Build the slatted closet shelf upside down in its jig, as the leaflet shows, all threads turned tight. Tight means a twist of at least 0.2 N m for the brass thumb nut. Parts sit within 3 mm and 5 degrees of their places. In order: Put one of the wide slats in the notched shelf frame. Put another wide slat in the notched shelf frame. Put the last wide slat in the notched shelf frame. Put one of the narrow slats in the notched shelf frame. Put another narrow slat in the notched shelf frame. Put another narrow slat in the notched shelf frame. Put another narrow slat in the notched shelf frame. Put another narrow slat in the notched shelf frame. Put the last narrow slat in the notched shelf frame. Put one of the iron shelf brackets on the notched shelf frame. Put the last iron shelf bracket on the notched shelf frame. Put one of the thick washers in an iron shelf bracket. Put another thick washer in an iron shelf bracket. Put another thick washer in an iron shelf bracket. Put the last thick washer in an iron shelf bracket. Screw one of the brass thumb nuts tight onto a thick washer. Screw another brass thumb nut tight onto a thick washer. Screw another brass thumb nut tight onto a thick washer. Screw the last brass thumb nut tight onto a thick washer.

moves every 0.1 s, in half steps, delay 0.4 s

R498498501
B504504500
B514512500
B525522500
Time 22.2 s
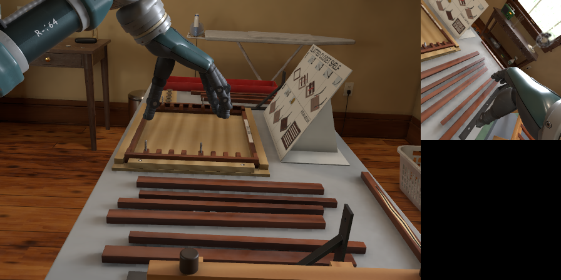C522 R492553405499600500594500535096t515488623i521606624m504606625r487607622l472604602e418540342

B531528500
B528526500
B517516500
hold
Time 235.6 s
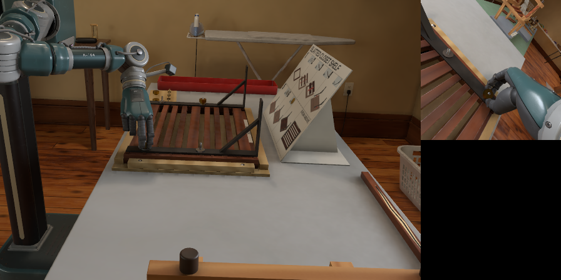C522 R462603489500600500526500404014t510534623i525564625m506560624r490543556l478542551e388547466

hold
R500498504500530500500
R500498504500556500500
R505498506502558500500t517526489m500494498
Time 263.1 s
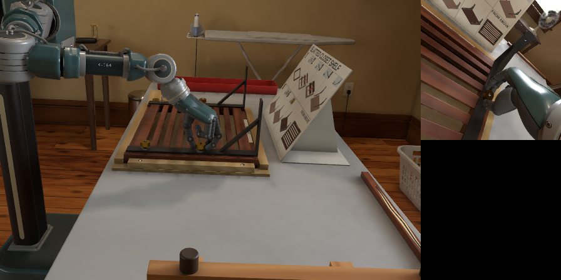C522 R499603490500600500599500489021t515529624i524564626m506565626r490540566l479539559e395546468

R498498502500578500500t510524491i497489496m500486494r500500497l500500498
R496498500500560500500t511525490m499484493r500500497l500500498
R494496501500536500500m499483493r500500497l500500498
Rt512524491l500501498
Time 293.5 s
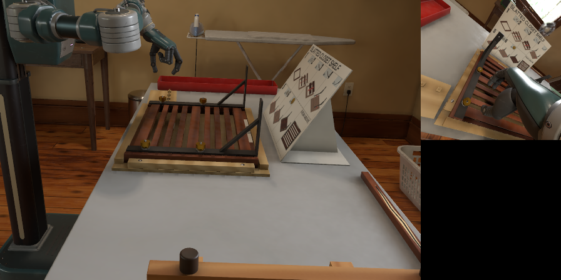C522 R463576590500600500599500484050t515515624i523579625m506579625r490541565l479539560e447532513

hold
hold
hold
hold
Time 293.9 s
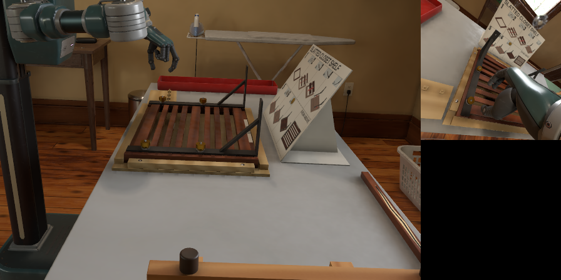C522 R462576591500600499598500479050t515515624i523579625m506579625r490541565l479539560e447530514

hold
hold
hold
hold
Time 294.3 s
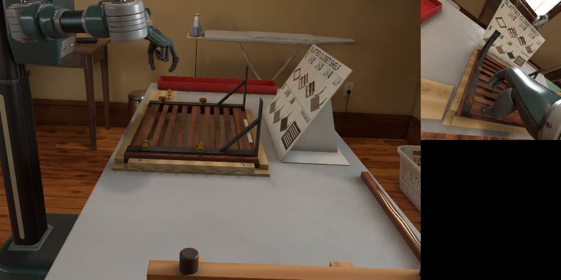C522 R462576591500600499598500479050t515515624i523579625m506579625r490541565l479539560e448530514

hold
hold
hold
hold
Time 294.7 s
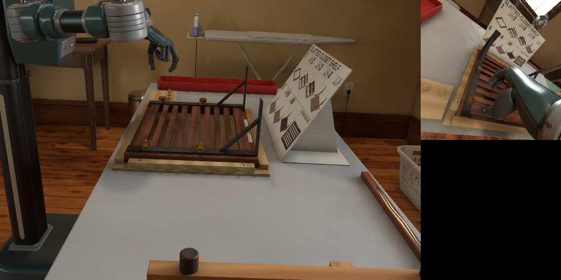C522 R462576591500600499598500479050t515515624i523579625m506579625r490541565l479539560e448530514

hold
hold
hold
hold
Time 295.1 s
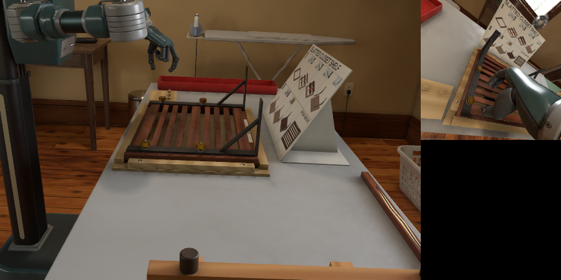C522 R462576591500600499598500479050t515515624i523579625m506579625r490541565l479539560e448530514

done
